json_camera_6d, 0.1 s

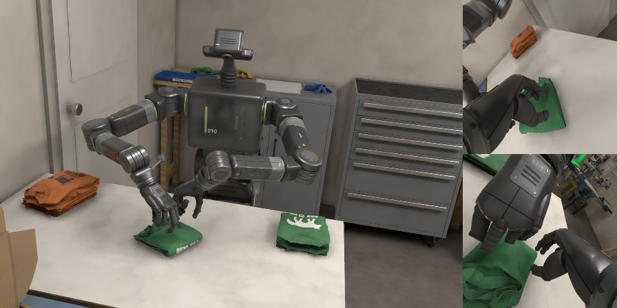R -204 219 1413, -7 92 38, 84 26 -48, 31, tips 15 24 124, 23 69 125, 6 70 126, -10 40 66, -21 39 59. L -139 189 1499, -7 93 37, 91 21 -36, 31, tips 15 -23 124, 24 -70 126, 6 -70 125, -10 -41 66, -21 -40 60. Base. Camera 1590, 7 -93 -37
{"right": {"position": [-0.204, 0.219, 1.413], "rotation": [0.541, -0.284, 0.792, 0.838, 0.256, -0.481], "gripper": 0.031, "thumb": [0.015, 0.024, 0.124], "index": [0.023, 0.069, 0.125], "middle": [0.006, 0.070, 0.126], "ring": [-0.010, 0.040, 0.066], "little": [-0.021, 0.039, 0.059]}, "left": {"position": [-0.139, 0.189, 1.499], "rotation": [0.407, -0.314, 0.858, 0.911, 0.208, -0.355], "gripper": 0.031, "thumb": [0.015, -0.023, 0.124], "index": [0.024, -0.070, 0.126], "middle": [0.006, -0.070, 0.125], "ring": [-0.010, -0.041, 0.066], "little": [-0.021, -0.040, 0.060]}, "base": [0.000, 0.000, 0.000]}

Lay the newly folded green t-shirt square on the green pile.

{"right": {"position": [-0.196, 0.229, 1.411], "rotation": [0.541, -0.283, 0.792, 0.838, 0.254, -0.482], "gripper": 0.032, "thumb": [0.015, 0.024, 0.125], "index": [0.023, 0.070, 0.125], "middle": [0.006, 0.069, 0.125], "ring": [-0.010, 0.040, 0.066], "little": [-0.021, 0.039, 0.059]}, "left": {"position": [-0.130, 0.200, 1.496], "rotation": [0.407, -0.315, 0.857, 0.911, 0.208, -0.356], "gripper": 0.032, "thumb": [0.015, -0.023, 0.125], "index": [0.024, -0.070, 0.126], "middle": [0.006, -0.070, 0.125], "ring": [-0.010, -0.041, 0.066], "little": [-0.021, -0.040, 0.059]}, "base": [0.000, 0.000, 0.000]}
